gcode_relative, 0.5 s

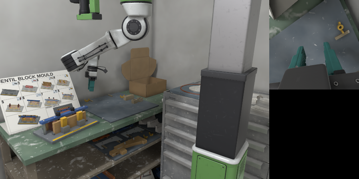R 822 -128 127, 6 12 -99, 86 -51 -1, 40. Base. Camera -297 795 515, 60 -75 -27, -78 -62 0

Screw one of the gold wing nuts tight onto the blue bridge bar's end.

G91 G1 X61.7 Y-38.3 Z-55.5
